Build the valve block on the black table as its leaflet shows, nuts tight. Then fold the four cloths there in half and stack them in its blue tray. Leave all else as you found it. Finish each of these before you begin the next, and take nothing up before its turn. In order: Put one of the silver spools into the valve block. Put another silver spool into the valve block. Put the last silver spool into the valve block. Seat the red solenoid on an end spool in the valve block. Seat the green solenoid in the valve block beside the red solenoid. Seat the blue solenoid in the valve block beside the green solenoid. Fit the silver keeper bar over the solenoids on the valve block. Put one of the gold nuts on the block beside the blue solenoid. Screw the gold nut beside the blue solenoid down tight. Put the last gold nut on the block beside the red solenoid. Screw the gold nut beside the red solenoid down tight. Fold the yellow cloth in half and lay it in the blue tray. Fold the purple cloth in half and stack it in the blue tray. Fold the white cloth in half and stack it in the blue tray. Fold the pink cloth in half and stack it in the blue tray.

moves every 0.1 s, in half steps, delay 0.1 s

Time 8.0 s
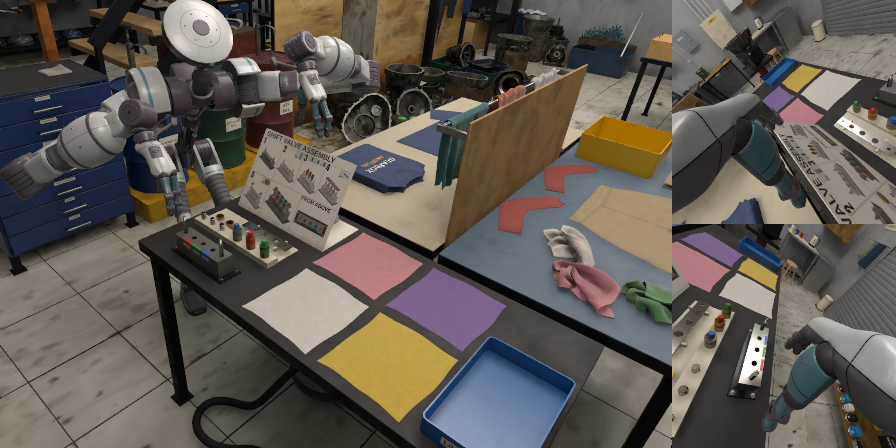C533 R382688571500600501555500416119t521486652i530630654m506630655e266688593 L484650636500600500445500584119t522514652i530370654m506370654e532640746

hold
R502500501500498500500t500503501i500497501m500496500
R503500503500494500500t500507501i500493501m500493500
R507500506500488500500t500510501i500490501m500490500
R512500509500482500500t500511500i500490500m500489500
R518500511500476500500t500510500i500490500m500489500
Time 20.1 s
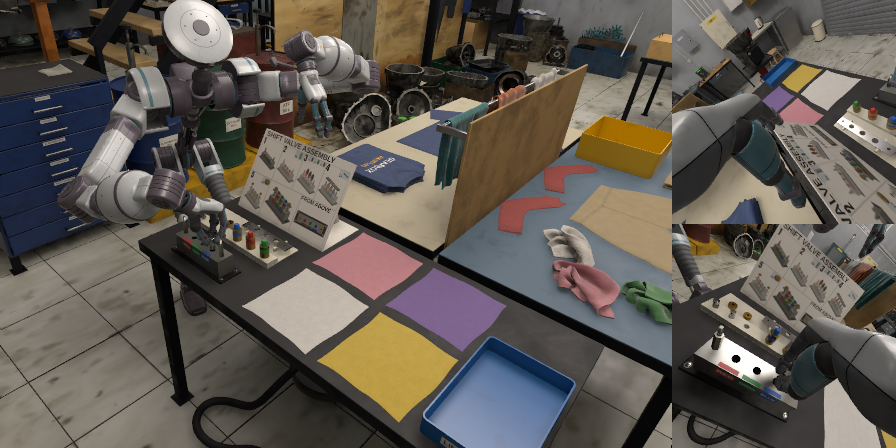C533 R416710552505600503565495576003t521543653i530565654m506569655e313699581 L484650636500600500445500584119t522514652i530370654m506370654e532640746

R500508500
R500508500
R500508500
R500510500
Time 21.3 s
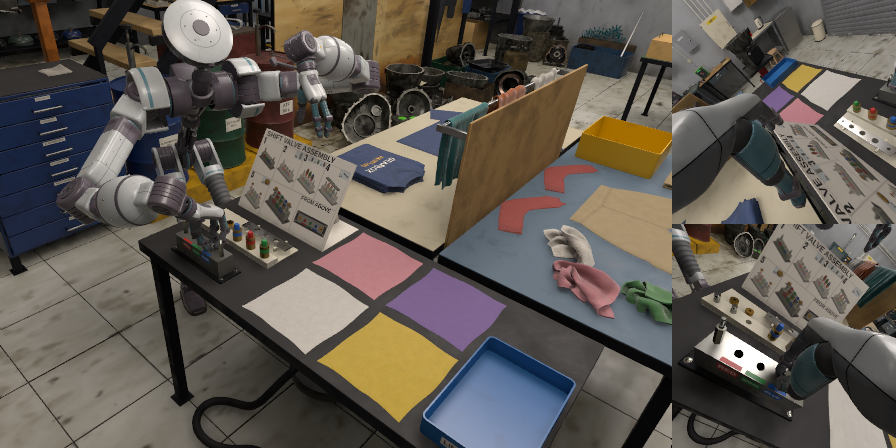C533 R416714551505600502565495576003t521543653i530565654m506569655e312700581 L484650636500600500445500584119t522514652i530370654m506370654e532640746

Rt500499500i500501500m500501500
hold
Ri500501500m500501500
Rt500499500i500502500
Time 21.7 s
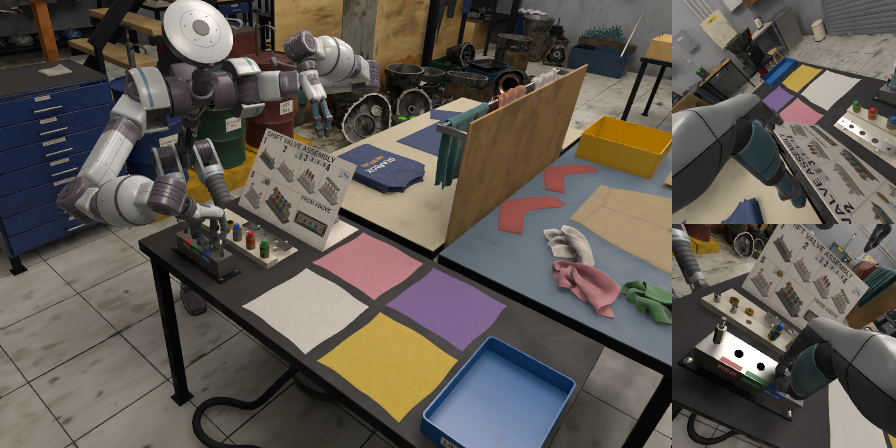C533 R416714551505600502565495576006t521541653i530566654m506570656e312700581 L484650636500600500445500584119t522514652i530370654m506370654e532640746

Rt500497500i500504500m500503500
Rt500493500i500511500m501509499
Rt500490500i500515500m501512499
Rt500489500i500514500m500512499
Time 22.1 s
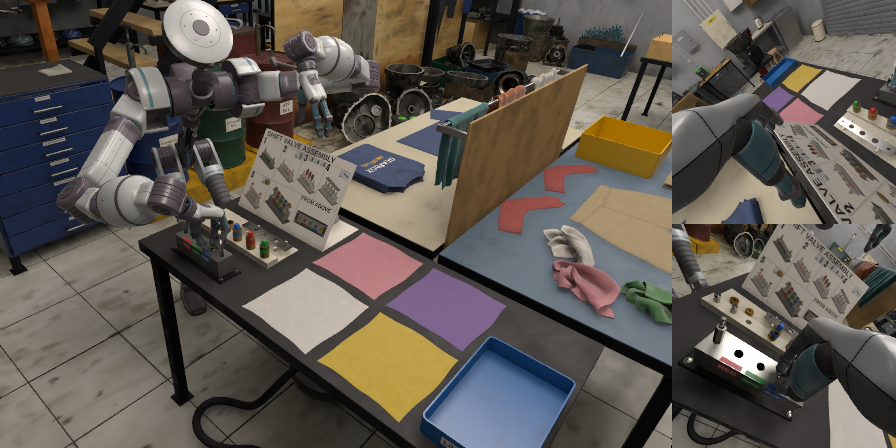C533 R416714551505600502565495576014t521538653i530571654m506574656e312700581 L484650636500600500445500584119t522514652i530370654m506370654e532640746

Rt500493500
Rt500498500i500504501
Rt500501500
Rt500502500
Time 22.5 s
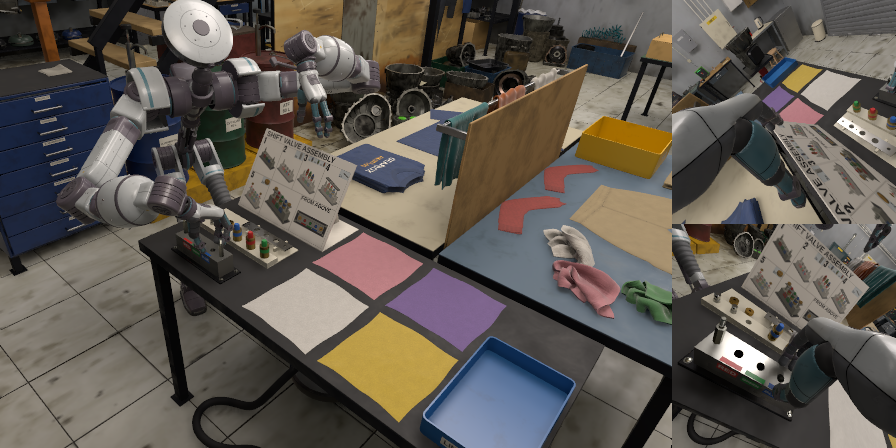C533 R416714551505600502565495576036t521529653i530585655m506586655e312700581 L484650636500600500445500584119t522514652i530370654m506370654e532640746

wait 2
R500490500
R500476500
R500452500
R499438502
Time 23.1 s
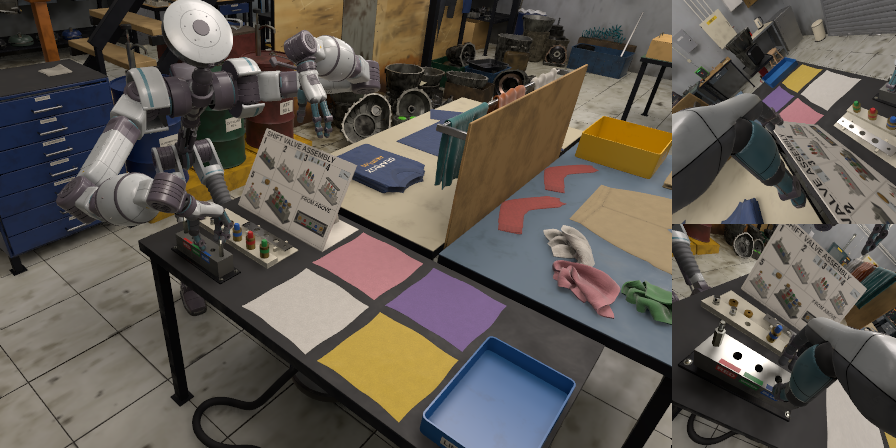C533 R416711551505600503565495576035t521530653i530585655m506586655e313700581 L484650636500600500445500584119t522514652i530370654m506370654e532640746

R501440504
R501456511499500502500
R497474534499500504500
R494486561499500504500
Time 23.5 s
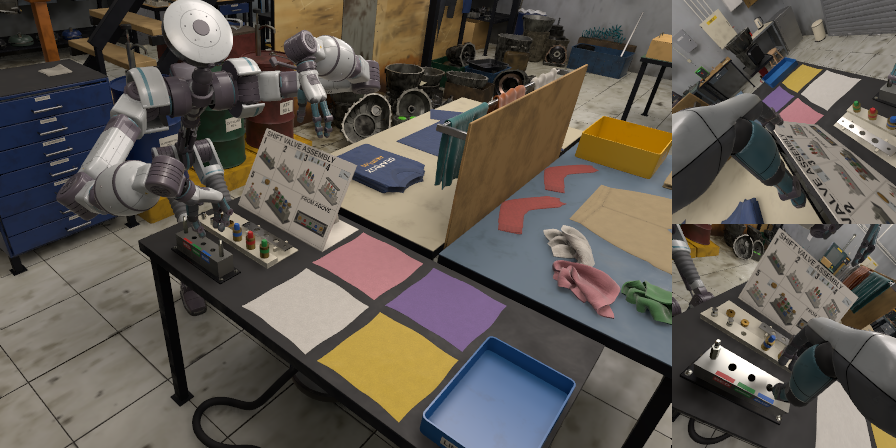C533 R416700553504600502565496576035t521530653i530585655m506586655e315695579 L484650636500600500445500584119t522514652i530370654m506370654e532640746

R489494586499500504500e465510507
R486496600499500504500
R481498601499500504500
R479504594499498504500
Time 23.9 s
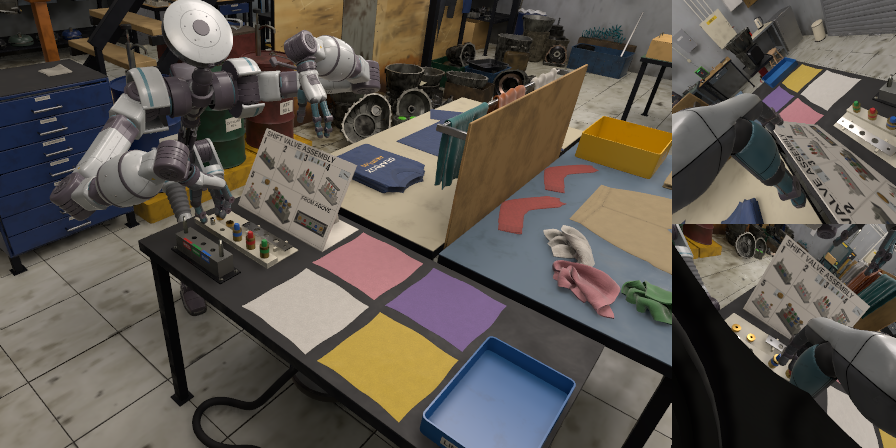C533 R413699570501600500565499576035t521530653i530585655m506586655e309697580 L483650636500600500445500584119t522514652i530370654m506370654e532640746

R474510588
R472518588
R468528587
R469536583e447518521
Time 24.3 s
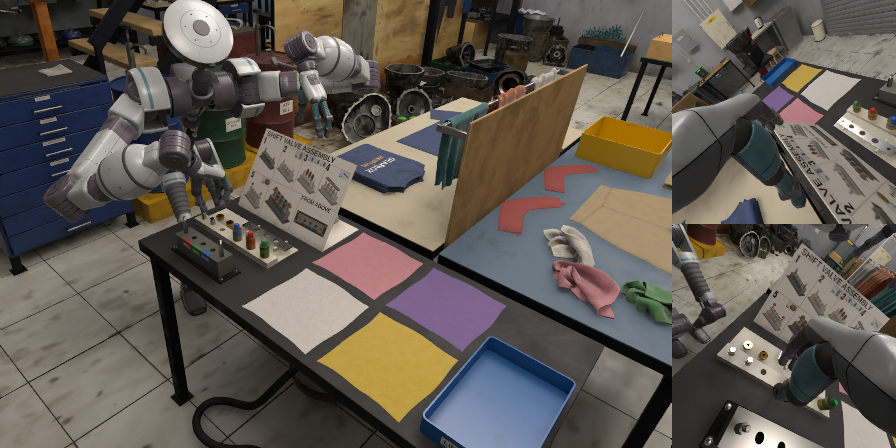C533 R409701588500600499564501576035t521530653i530585655m506586655e301700583 L484650636500600500445500584119t522514652i530370654m506370654e532640746

R472544571
R480548559
R487560542
R495568526
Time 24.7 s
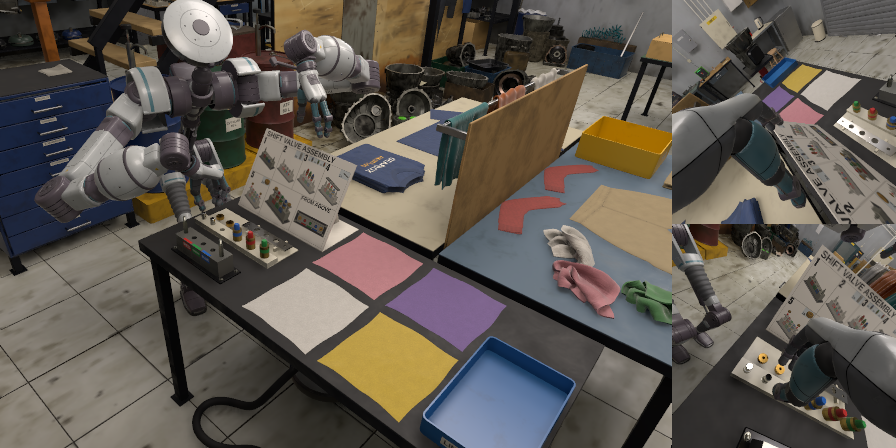C533 R404710602500600499564501576035t521530653i530585655m506586655e292704587 L483650636500600500445500584119t522514652i530370654m506370654e532639746

R497570512
R499564504
R500548500
R500530500
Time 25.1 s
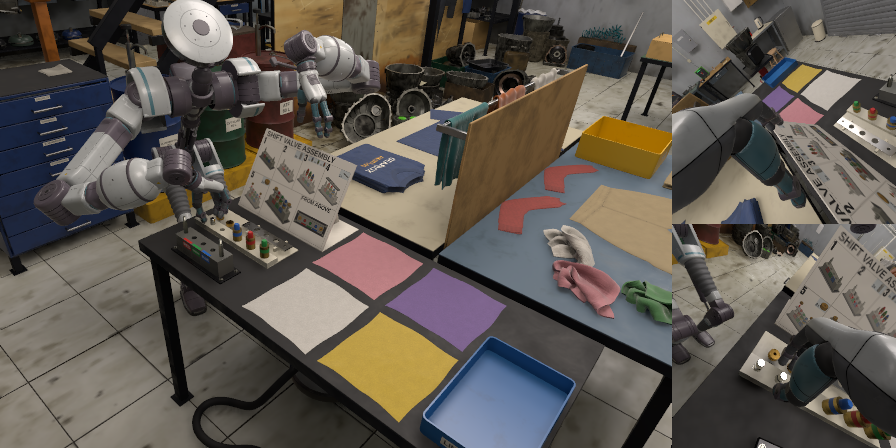C533 R403723605500600500564500576035t521530653i530585655m506586655e288710591 L484650636500600500445500584119t522514652i530370654m506370654e532640746

R500514500
hold
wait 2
Rt500504500i499495500m500496500
Rt500505500i499493500m500495500
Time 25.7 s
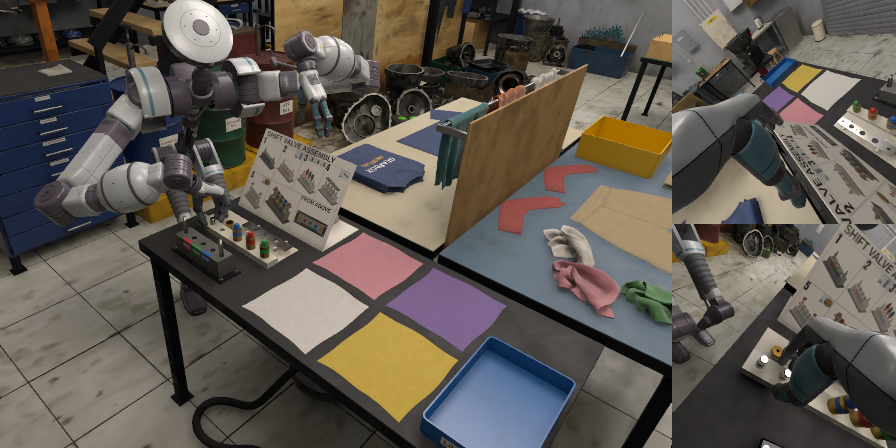C533 R403726605500600500564500577035t521530653i530585655m506586655e287711593 L484650636500600500445500584119t522514652i530370654m506370654e532639746

Rt500505500i500493500m500495500
Rt500504500i500493500m500495500
Rt500504500i500498499m500495500
Rt500504500m500495500
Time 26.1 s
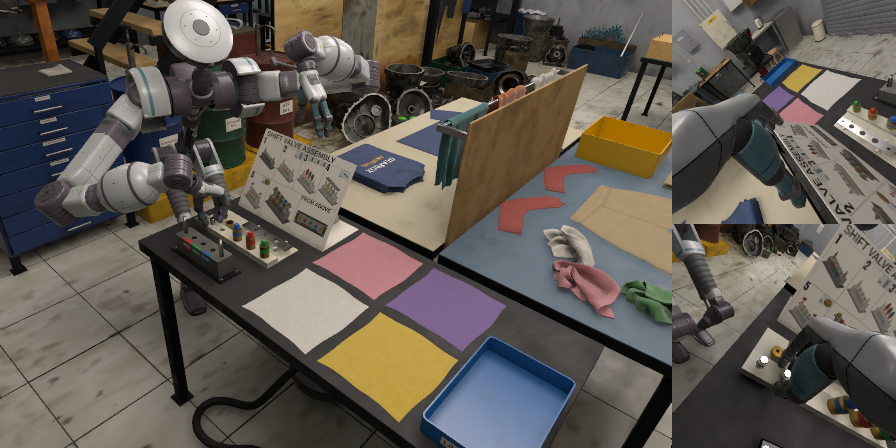C533 R403726605500600500564500577024t521536653i530580656m506580655e287711593 L484650636500600500445500584119t522514652i530370654m506370654e532639746

Rt500504500m500495500
Rt500504500m500495500
Rt500504500m500495500
Rt500504500m500495500
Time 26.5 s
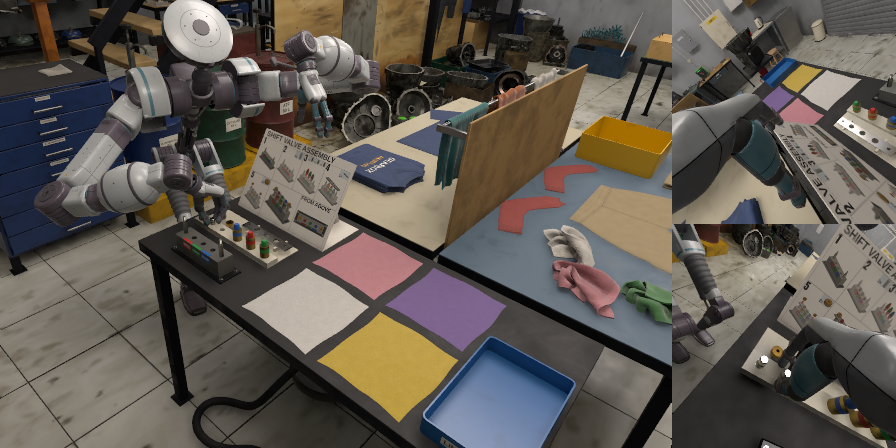C533 R403726605500600500564500577016t522541653i530581655m506574655e287711593 L484650636500600500445500584119t522514652i530370654m506370654e532639746

Rt500499500m500494500
Rt500501499m500499499
Rt500506499i500495499m500499499
Rt501511497i500492498m500499498
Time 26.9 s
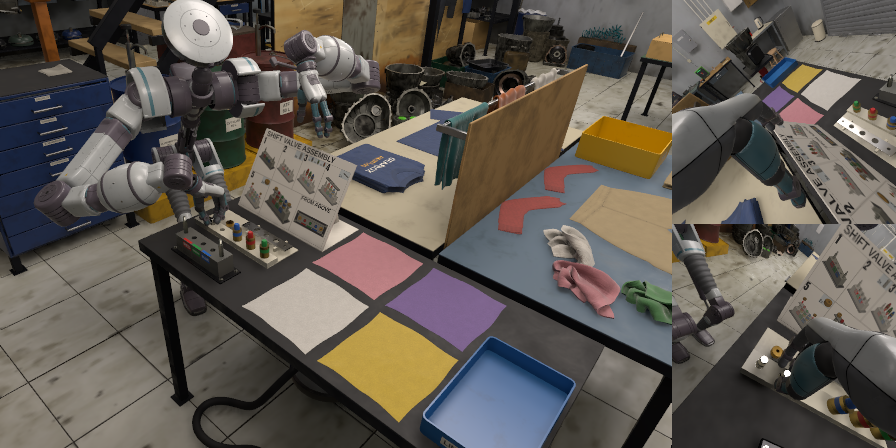C533 R403726605500600500564500577014t522541653i530581655m506569655e287711593 L484650636500600500445500584119t522514652i530370654m506370654e532639746

Rt501513496i500490497m500497498
hold
Rt499508498m501495498
hold
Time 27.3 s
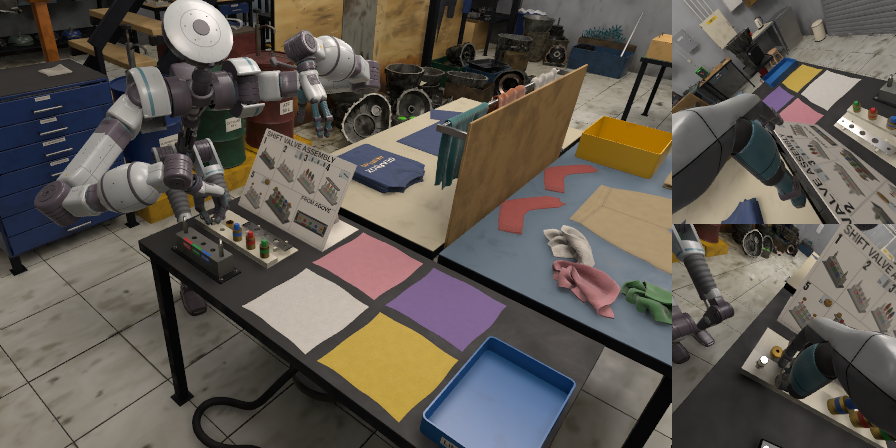C533 R403726605500600500564500576009t523546652i530580655m505570654e287711593 L484650636500600500445500584119t522514652i530370654m506370654e532639746

R498500499500500500500
Rm500495498
hold
hold
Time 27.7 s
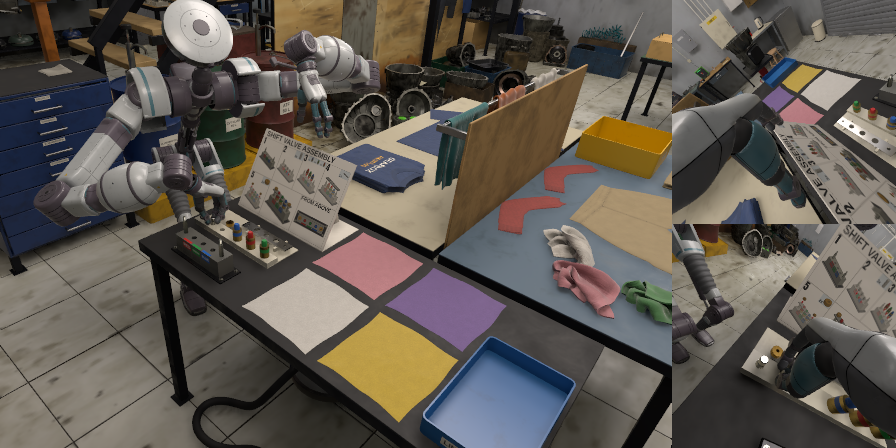C533 R403726604500600500565500576005t523546653i530574653m506570654e286711593 L484650636500600500445500584119t522514652i530370654m506370654e532639746

R500496500
R500492500
R500486500
R500482500
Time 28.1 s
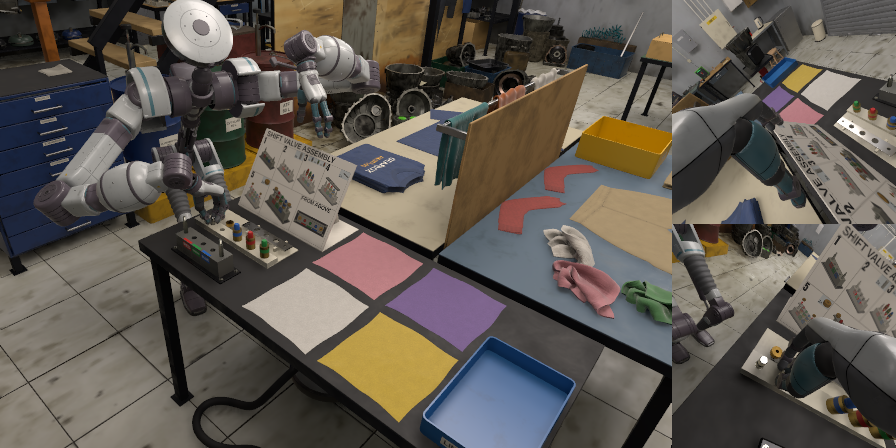C533 R403725605500600500565500576005t523546653i530574653m506570654e287711592 L484650636500600500445500584119t522514652i530370654m506370654e532639746

R500476500
R500472500t499508497i500497500m501494498
R500474500
R500474500
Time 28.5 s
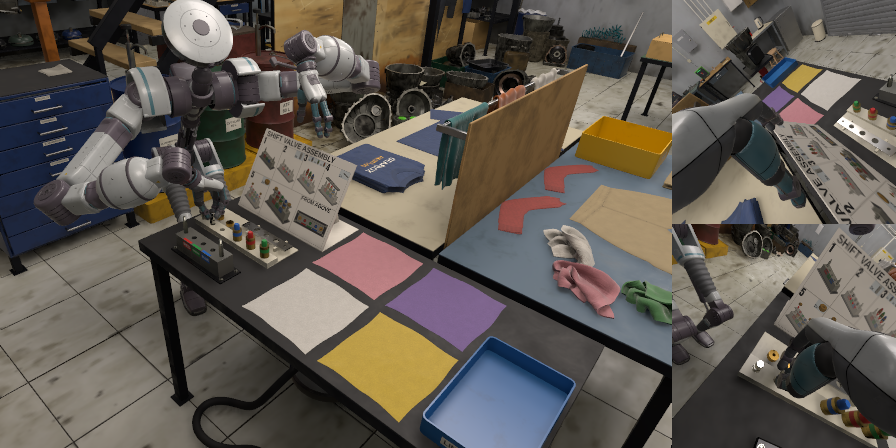C533 R403721605500600500565500576005t523546653i530574653m506570654e288710591 L484650636500600500445500584119t522514652i530370654m506370654e532639746

R501464498
R502452494
R505448489
R507450483
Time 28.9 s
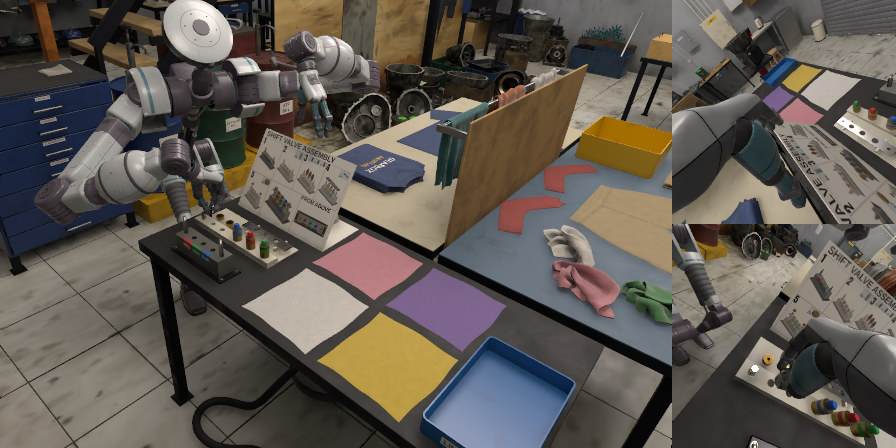C533 R403712604500600500564500576005t523546652i530573654m506570655e290707589 L483650636500600500445500584119t522514652i530370654m506370654e532639746

R512458470
R518462457
R524468442
R526472433e538476481
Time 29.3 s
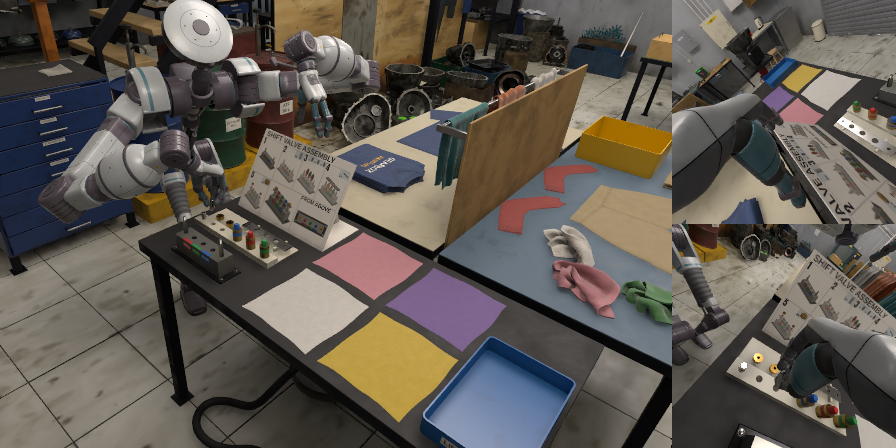C533 R406704597500600500564500576005t523546652i530573654m506570655e295703586 L483650636500600500445500584119t522514652i530370654m506370654e532639746

R528476427
R525480424
R520488427
R513496429t498508498m500493497
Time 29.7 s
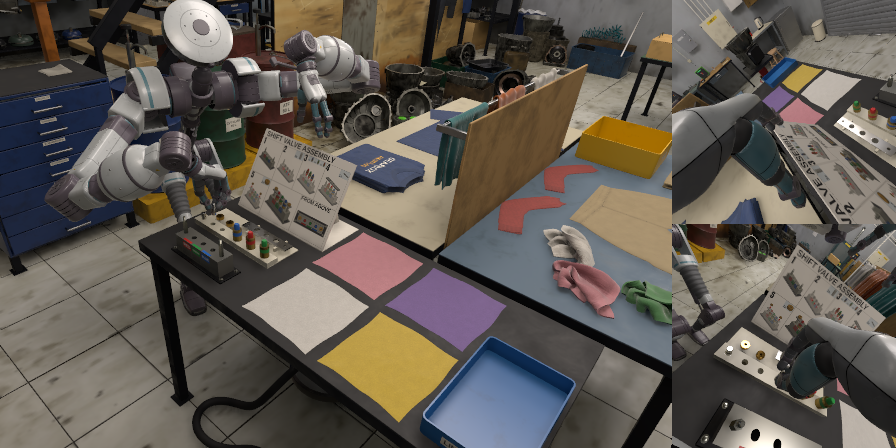C533 R411699582500600501564499577005t523546652i530573654m506570655e303699583 L484650636500600500445500584119t522514652i530370654m506370654e532639746

R501502428
R491506425
R482512429
R479518438
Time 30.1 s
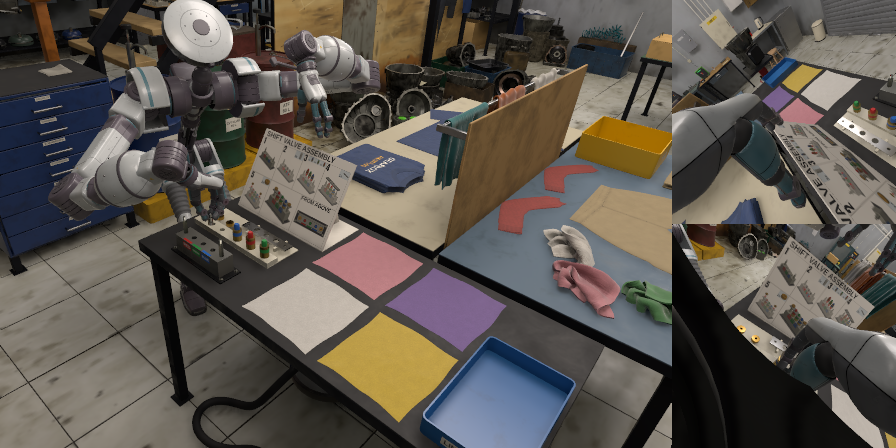C533 R411700567500600501564499576005t523546653i530573654m506569655e307697581 L484650636500600500445500584119t522514652i530370654m506370654e532639746

R481526456
R486532474
R491530487
R495522495
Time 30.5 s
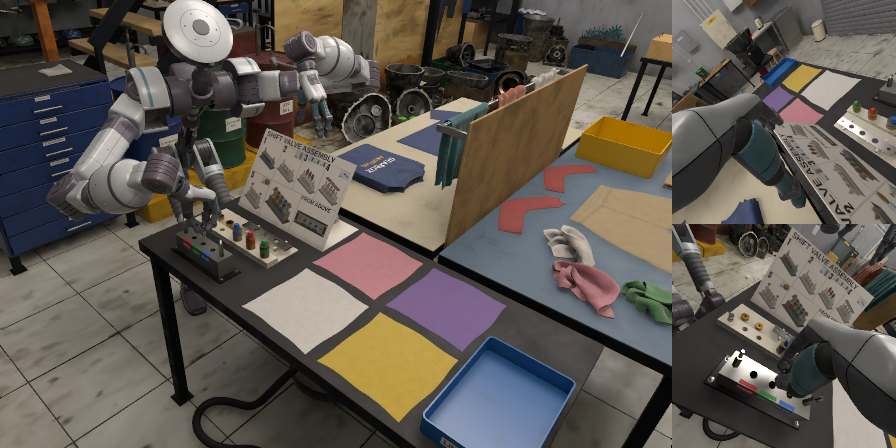C533 R407705559500600501565499576005t523546653i530573654m506569655e306698581 L484650636500600500445500584119t522514652i530370654m506370654e532639746

R498512499
hold
hold
hold
hold
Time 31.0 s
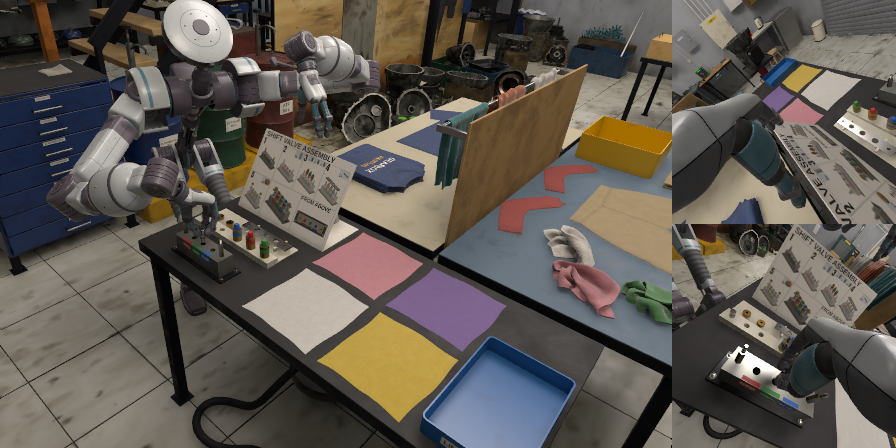C533 R407708559500600500565500576005t523546653i530573654m506569655e305699582 L484650636500600500445500584119t522514652i530370654m506370654e532639746

R499502498502500499500
R499504496505500495500
R497508495510500494500
R497508495510500494500e493504502
R499506496507500496500
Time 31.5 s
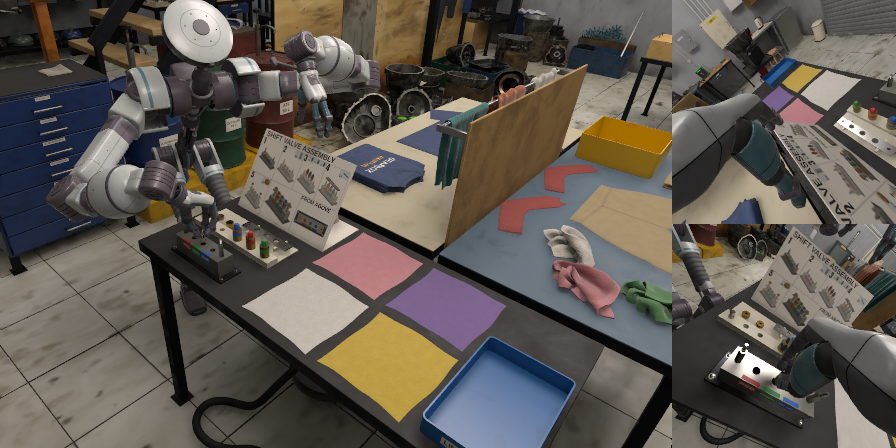C533 R407708559503600503564496576005t523546653i530573654m506569655e304700583 L484650636500600500445500584119t522514652i530370654m506370654e532639746

R499504498505500497500
R500506500
R500508500
R500506500
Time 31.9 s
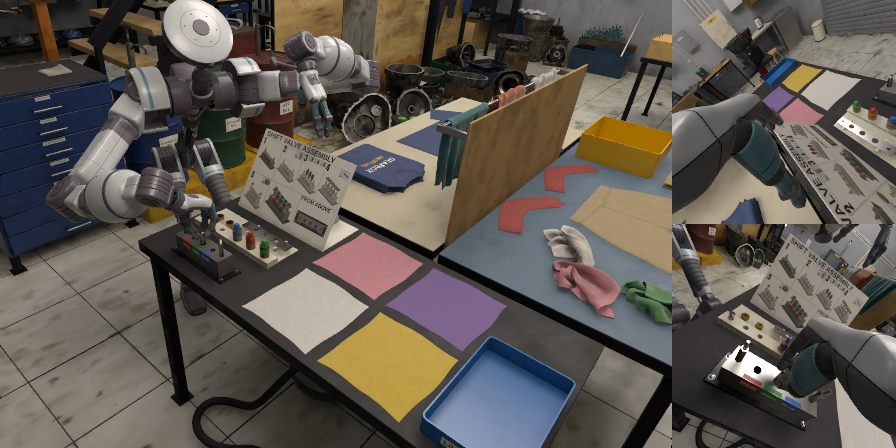C533 R407710558505600508564491576005t523546653i530573654m506569655e304701583 L484650636500600500445500584119t522514652i530370654m506370654e532639746

R500506500
R500506500
R500508500
R500510500
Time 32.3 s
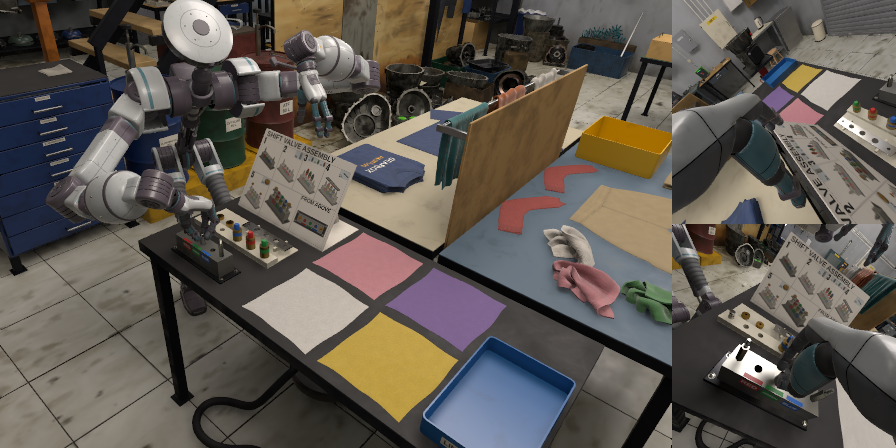C533 R407711558505600508564491576005t523546653i530573654m506569655e303701583 L484650636500600500445500584119t522514652i530370654m506370654e532639746

R500510500
R500510500
R500508500
R500506500
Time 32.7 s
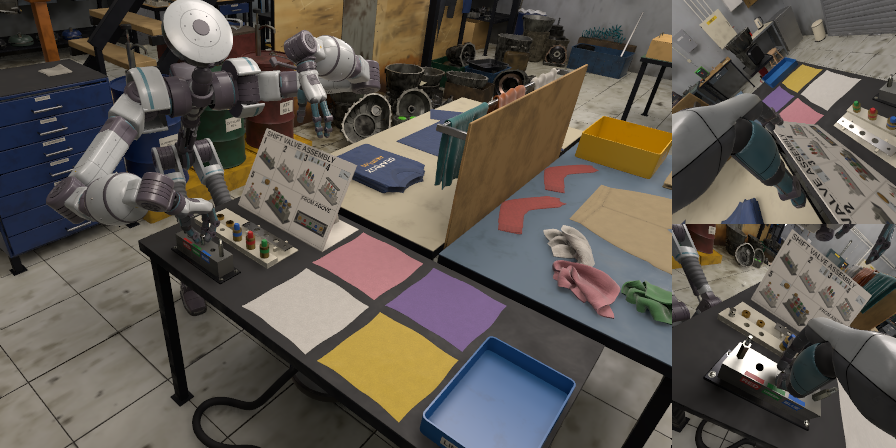C533 R407713558505600508564491576005t523546653i530573654m506569655e303702584 L484650636500600500445500584119t522514652i530370654m506370654e532639746

R500504500
hold
hold
hold
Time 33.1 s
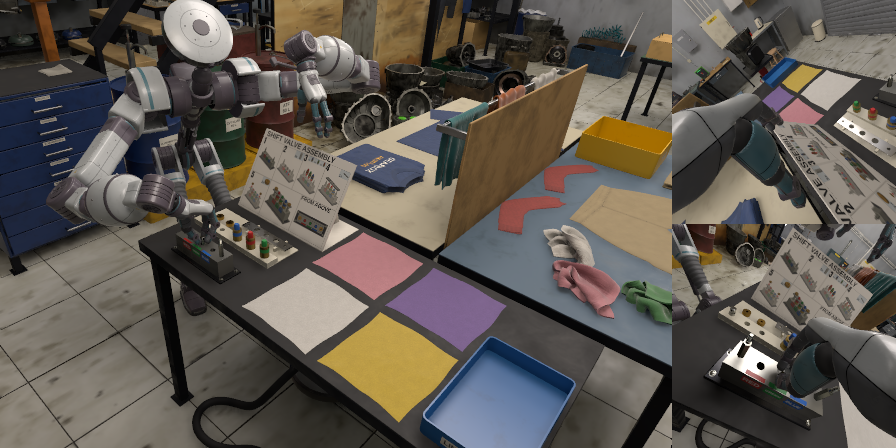C533 R407714558505600508564491576005t523546653i530573654m506569655e303702584 L484650636500600500445500584119t522514652i530370654m506370654e532639746

Rt498504498i500499499m500496498
Rt500499500i500499500m500499500
Ri500501500m500501500
hold
Rt500499500i500502500m500501500
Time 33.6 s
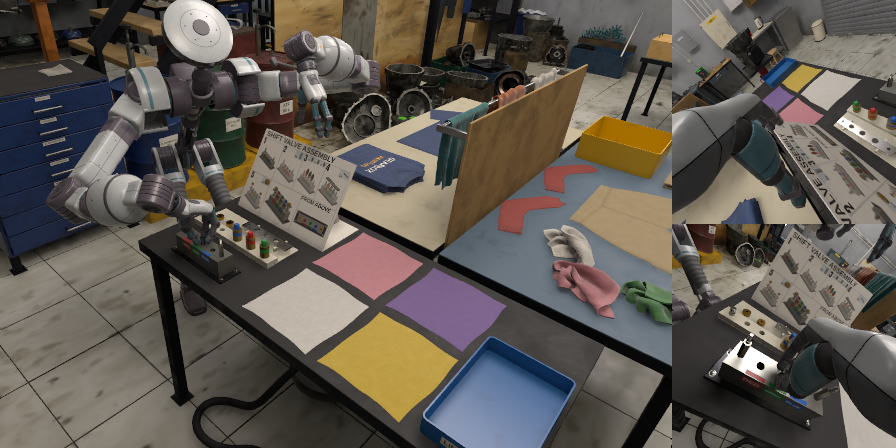C533 R407714558505600508564491576008t523544653i530574654m505571655e303702584 L484650636500600500445500584119t522514652i530370654m506370654e532639746

Ri500502500m500501500
Rt500495499i500505500m500506499
Rt499491500i500509501m500511500
Rt499488500i500512501m500513500
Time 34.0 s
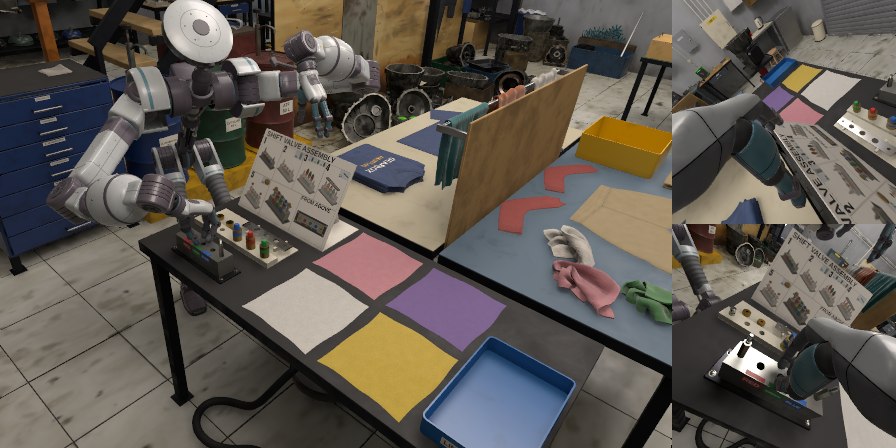C533 R407714558505600508564491576014t523541653i530578654m505574654e303702584 L484650636500600500445500584119t522514652i530370654m506370654e532639746

hold
Ri500504500
hold
Ri500498500
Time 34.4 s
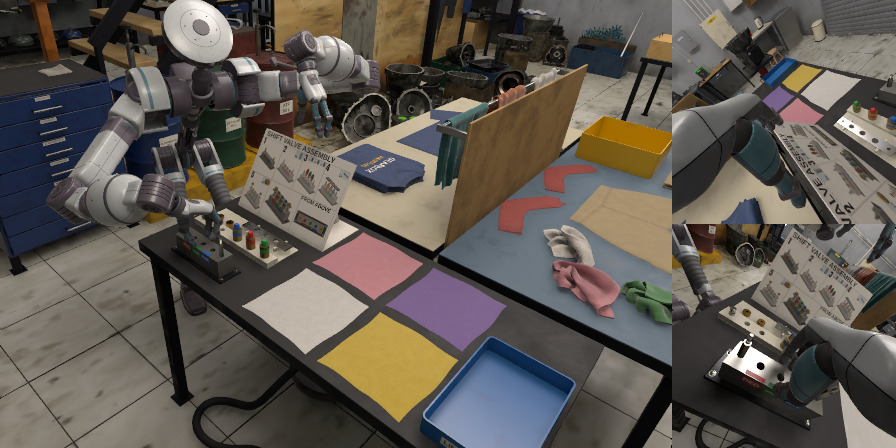C533 R407714558505600508564491576035t521531653i530588654m505585655e303702584 L484650636500600500445500584119t522514652i530370654m506370654e532639746

Ri500498500
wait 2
R500490500
R500476500
R500452500
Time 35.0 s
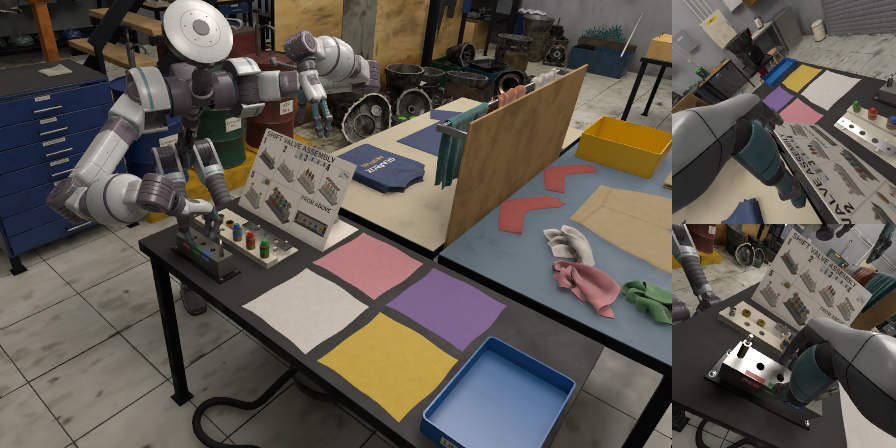C533 R407713558505600508564491576035t521531653i530586654m505585655e303702584 L484650636500600500445500584119t522514652i530370654m506370654e532639746

R500438500
R499436502
R500450506
R502468523498500501500
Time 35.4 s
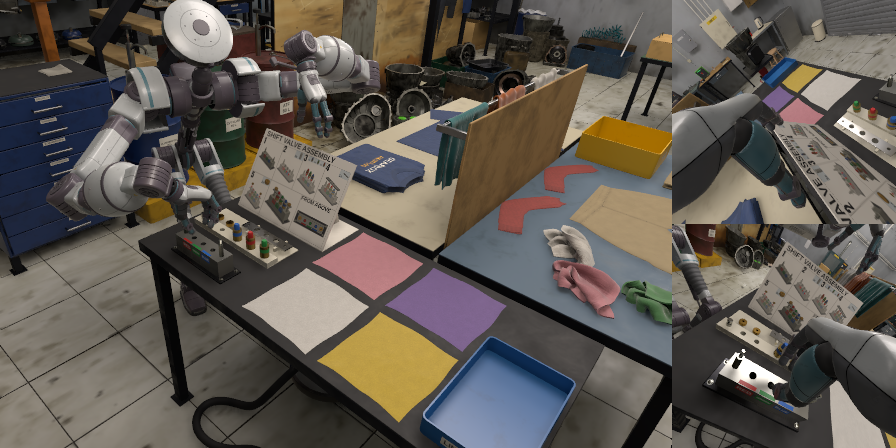C533 R407701558505600507564491576035t521531653i530586654m505585655e305698582 L484650636500600500445500584119t522514652i530370654m506370654e532639746

R505484545495500503500
R505494572493500504500e481500503
R505496590493500504500
R498496599495500505500
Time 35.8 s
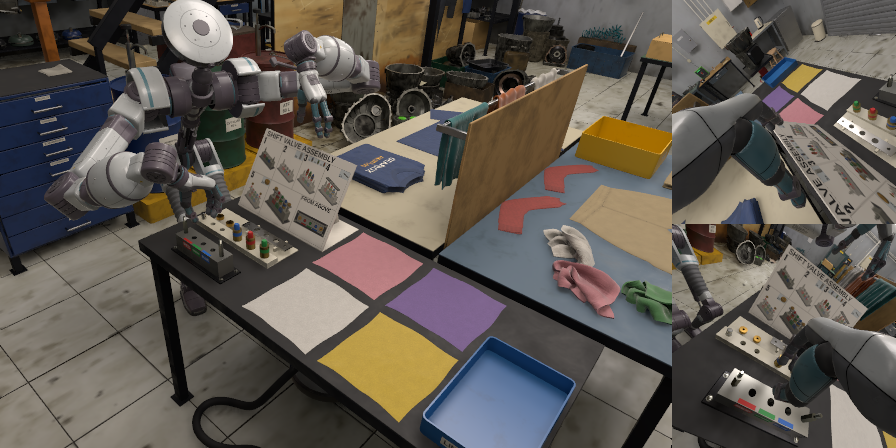C533 R408698569502600503565496576035t521530653i530586654m505585655e304697581 L484650636500600500445500584119t522514652i530370654m506370654e532640746

R492498599497500503500
R482502590498500501500
R472508580
R465516577502500501500
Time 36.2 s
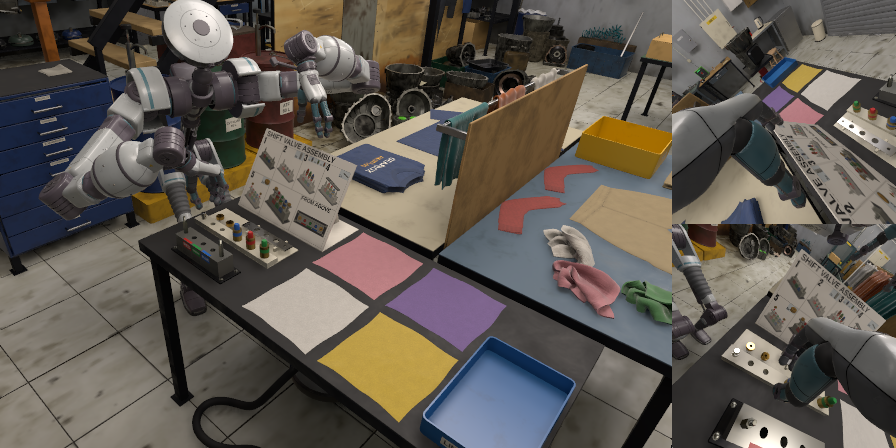C533 R405698587500600499565501576035t521530653i530586654m505585655e299699583 L484650636500600500445500584119t521514652i530370654m506370654e532640746

R462524579e445510520
R461534576
R462540571
R469544560
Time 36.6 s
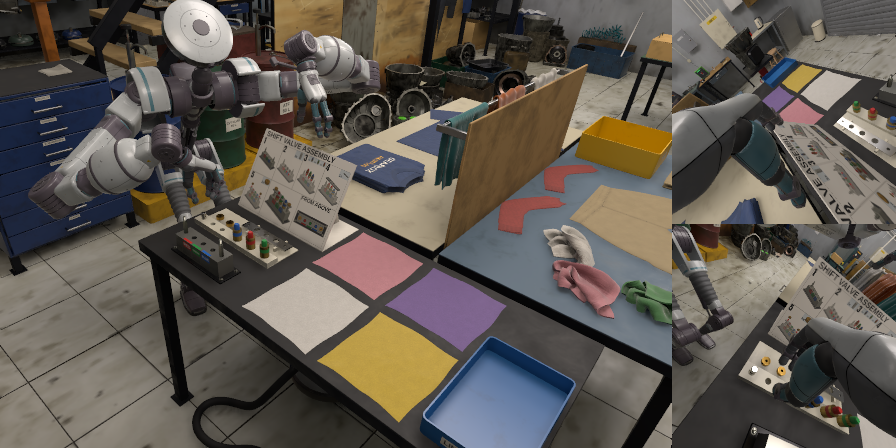C533 R398703603500600499565501576035t521530653i530586654m505585655e288700587 L484650636500600500445500584119t522514652i530370654m506370654e532640746

R477548548
R487558534
R494568521
R499568510
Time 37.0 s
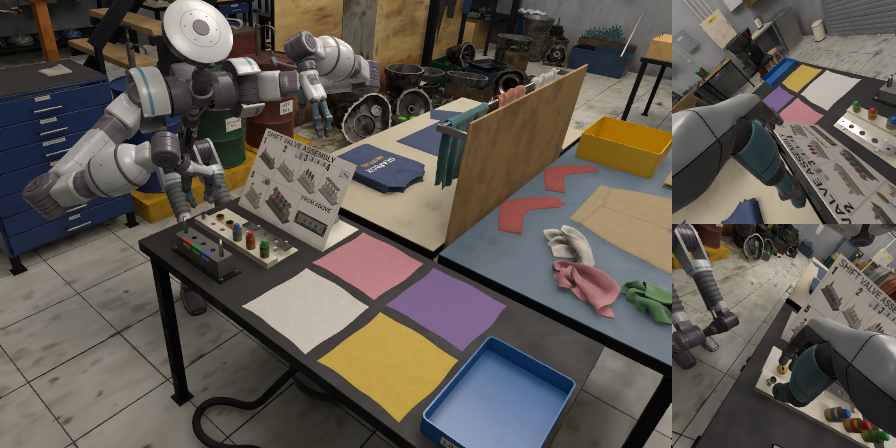C533 R394714612500600500565500576035t521530653i530586654m505585655e280704592 L484650636500600500445500584119t522514652i530370654m506370654e532640746

R499562504
R498546499
R498528499
R500512500
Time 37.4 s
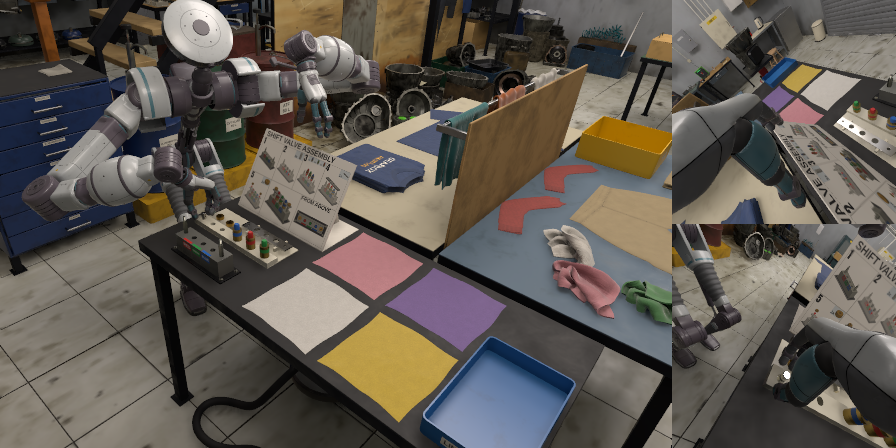C533 R394725613500600500565500576035t521530653i530586654m505585655e276709596 L484650636500600500445500584119t522514652i530370654m506370654e532640746

hold
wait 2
Rt500503500i500497500m500496500
Rt500504500i500495500m500495500
Rm500495500
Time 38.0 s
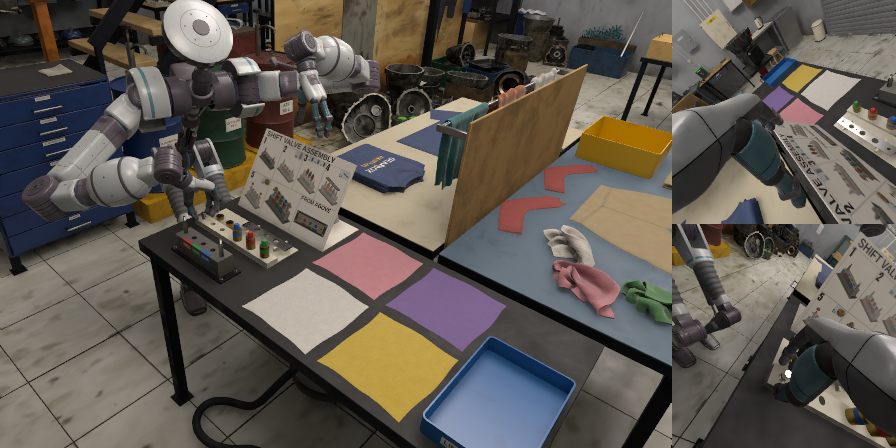C533 R394726613500600500565500576034t521531653i530585655m505585655e276709596 L484650636500600500445500584119t522514652i530370654m506370654e532639746

R501500498t500503500i500495500m500500499
Rt500503500i500495500
Rt500503500i500495500
Rt500503500i500500499
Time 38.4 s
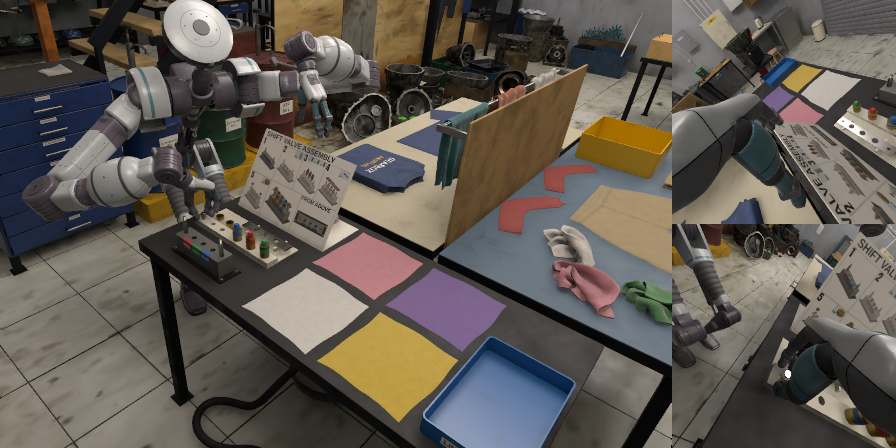C533 R394726613500600500565500576026t522535653i530580655m505583654e276709596 L484650636500600500445500584119t522514652i530370654m506370654e532639746

Rt500503500i500500499
Rt500503500
Rt500503500i500502500
Rt499503500
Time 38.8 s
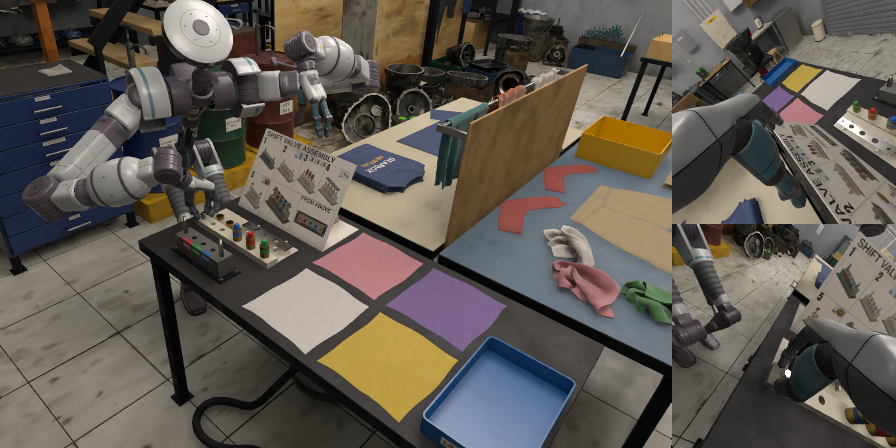C533 R394726613500600500565500576022t522539653i530579654m505584654e276709596 L483650636500600500445500584119t522514652i530370654m506370654e532640746

Rt499503500
Rt500503500i500502500
Rt500501499i500499500
Rt500504499i500497500m501499500
hold
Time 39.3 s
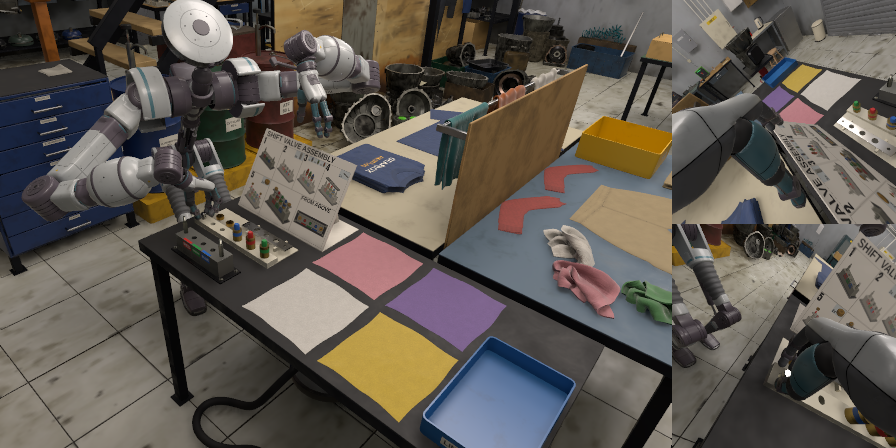C533 R394726613500600500565500576020t522542653i530581654m505584654e276709596 L483650636500600500445500584119t522514652i530370654m506370654e532639746

Rt500503499m500498500
Rt500504499i500497499m500498500
Rt501505498m500498499
Ri500497499m500498499
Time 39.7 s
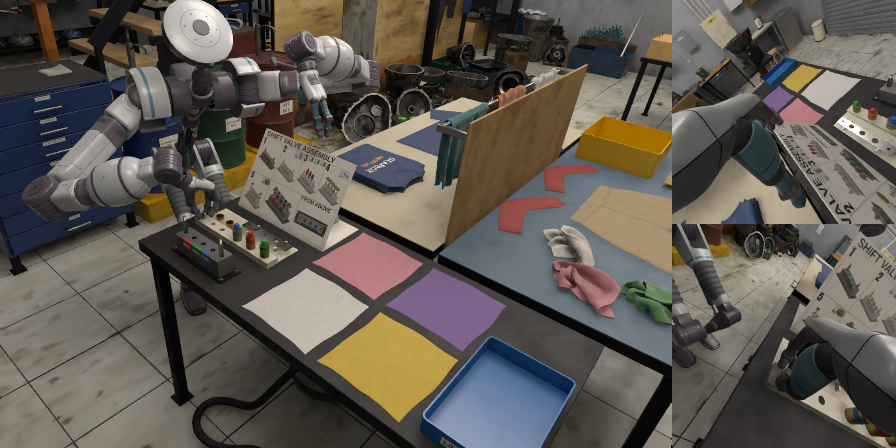C533 R394726613500600500565500576013t522546652i530577654m506581654e276709596 L484650636500600500445500584119t522514652i530370654m506370654e532639746

Rt501505499i500498500
Rt500505499i500498500m500498500
Rt500506499i500498500
Rt500506498i500498499m500498500
Rt500507498i500497499
